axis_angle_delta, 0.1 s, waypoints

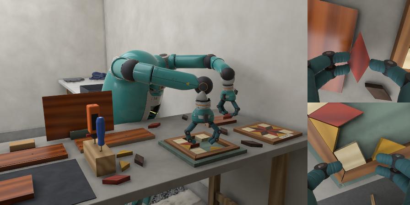R 584 -385 56, 0 1 -100, 80 60 1, 53, tips 0 -35 133, 12 35 134, -12 35 134. L 564 74 62, 4 11 -99, 93 -38 -1, 29, tips 0 25 130, 12 -21 131, -12 -21 131. Base. Camera 923 -1303 432, -51 83 -21, 85 52 -1

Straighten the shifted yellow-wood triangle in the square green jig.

right position: 0.6 0.8 0.5; rotation: -0.02 -0.03 -1.00 15.0; gripper: 5.2; thumb: 0.0 0.0 0.0; index: 0.0 0.0 0.0; middle: 0.0 0.0 0.0
left position: 0.0 0.0 0.0; rotation: 0.06 0.12 0.99 0.8; gripper: 1.5; thumb: 0.0 -1.5 -0.8; index: 0.0 1.1 -0.5; middle: 0.0 1.1 -0.5
base: -0.1 0.0 0.0
